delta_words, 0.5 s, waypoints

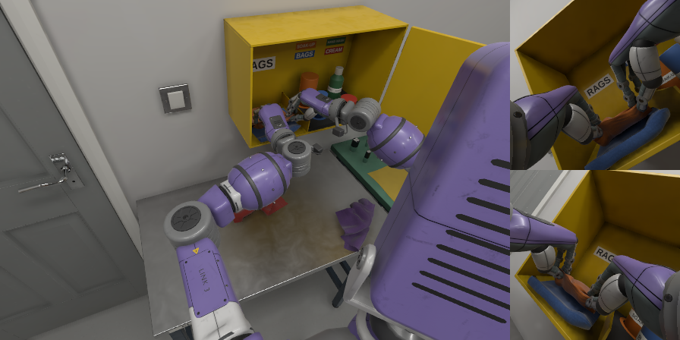R 122 467 722, -53 76 39, -56 -65 51, 2, tips 17 34 124, 21 50 126, 8 51 125, -12 47 122. L 40 466 687, -30 60 74, 23 80 -56, 0, tips 15 -36 124, 22 -49 125, 7 -52 127, -13 -47 122. Base. Camera 824, 1 70 71, 100 -2 0

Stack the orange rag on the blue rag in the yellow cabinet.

R right 2 down 4 near 5 tipaway 0 close 2t502534484i497478489m496490495r499502500 L right 1 down 5 near 4 tipnear 1t504466484i497520489m498512493r500498500 B500500500
